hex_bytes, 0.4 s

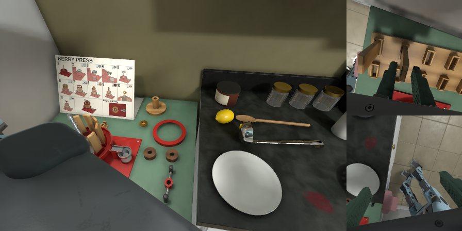R 392 154 15, 0 100 1, 29 1 -96, 110. L -606 495 343, -1 100 0, 5 0 100, 24. Base. Head 33 43. Camera 1415, 0 68 73, 100 0 0

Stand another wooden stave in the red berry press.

80080080080080080000080380280A800800800FFF800800800800800
